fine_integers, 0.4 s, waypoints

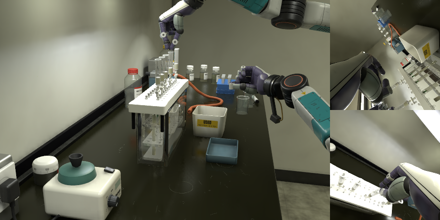R 719 18 319, 0 0 -100, 98 -20 0, 0, tips 15 43 122, 23 57 122, 6 52 123, -8 31 78, -18 32 70. L 541 -11 204, 100 -6 0, 6 100 0, 0, tips 17 -34 104, 19 -62 105, 7 -36 87, -9 -32 78, -18 -32 70. Camera 496 1062 441, 21 -93 -29, -97 -23 1
71859,1822,31864,-24291,-19875,30,0,1538,4288,12223,2334,5656,12160,603,5229,12311,-821,3087,7796,-1820,3199,7029,54053,-1058,20442,463,15729,-458,36,1735,-3385,10386,1863,-6236,10474,661,-3605,8707,-904,-3199,7846,-1824,-3228,7009

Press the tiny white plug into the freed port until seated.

71835,2088,31864,-24276,-19913,-87,0,1511,4378,12177,2332,5722,12167,598,5189,12266,-821,3077,7755,-1801,3221,7088,54078,-1005,20442,452,15720,-446,85,1731,-3362,10380,1832,-6283,10453,659,-3608,8718,-904,-3178,7768,-1747,-3208,7024
